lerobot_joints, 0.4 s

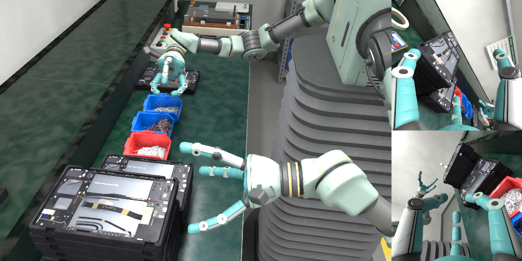R joints 45 16 -34 72 131 -81 133, 562 35 238, -1 98 -19, 0 -19 -98, 40, tips 0 -28 147, 24 14 147, -24 14 146. L joints -25 34 44 137 -142 56 -13, 408 459 306, 98 0 -20, 20 0 98, 142, tips 0 82 147, 71 -41 147, -71 -41 147. Torso joints 404. Camera 353 883 762, 11 -78 -62, -99 -14 1
{"right_j1.pos": 44.5, "right_j2.pos": 16.3, "right_j3.pos": -34.1, "right_j4.pos": 72.2, "right_j5.pos": 130.7, "right_j6.pos": -81.4, "right_j7.pos": 132.8, "right_grip.pos": 28, "right_thumb_x.pos": 0.0, "right_thumb_y.pos": -28.2, "right_thumb_z.pos": 146.7, "right_index_x.pos": 24.4, "right_index_y.pos": 14.2, "right_index_z.pos": 146.7, "right_middle_x.pos": -24.3, "right_middle_y.pos": 14.2, "right_middle_z.pos": 146.3, "left_j1.pos": -24.7, "left_j2.pos": 34.3, "left_j3.pos": 44.2, "left_j4.pos": 137.1, "left_j5.pos": -142.0, "left_j6.pos": 55.6, "left_j7.pos": -13.2, "left_grip.pos": 100, "left_thumb_x.pos": 0.0, "left_thumb_y.pos": 82.3, "left_thumb_z.pos": 146.9, "left_index_x.pos": 70.9, "left_index_y.pos": -41.1, "left_index_z.pos": 146.6, "left_middle_x.pos": -71.4, "left_middle_y.pos": -41.1, "left_middle_z.pos": 146.9, "t1.pos": 404.2}

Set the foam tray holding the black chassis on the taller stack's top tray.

{"done": true}
